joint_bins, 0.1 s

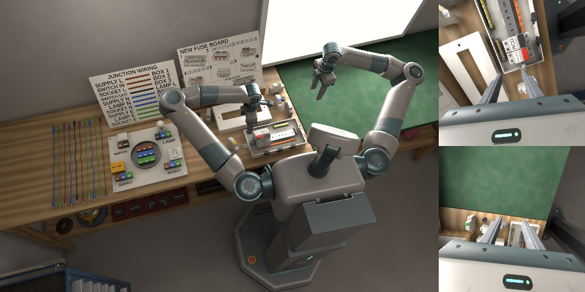R joints 100 44 -80 115 -77 102 -21, 523 -213 212, 0 0 -100, -100 -7 0, 56. L joints 110 36 -106 129 -80 77 -7, 455 133 119, 0 0 -100, -99 11 0, 56. Torso joints 617. Base. Camera -301 381 1408, 46 -6 -88, -18 -98 -3

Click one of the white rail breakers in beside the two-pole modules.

128 128 128 128 128 128 128 112 129 139 125 124 126 130 103 112 128 128 128 128
